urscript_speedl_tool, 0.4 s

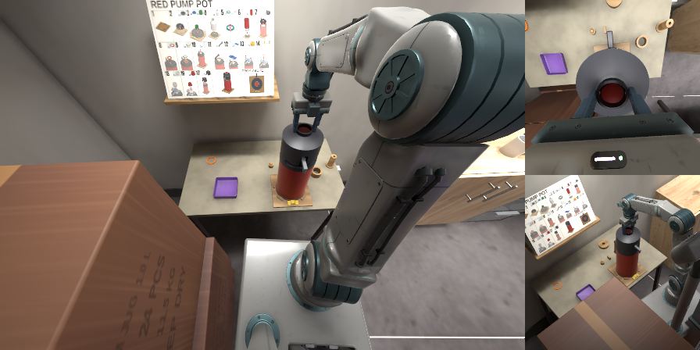R 148 404 492, 0 100 0, 100 0 5, 58. Base. Head 2 54. Camera 1513, 0 81 58, 100 0 0

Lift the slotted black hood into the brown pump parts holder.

speedl(in_tool([0.002, 0.000, -0.203, 0.00, 0.00, 0.00]), a=5)
rq_move(149)
set_base([0.000, 0.000, 0.000])
set_head([0.00, 0.00])
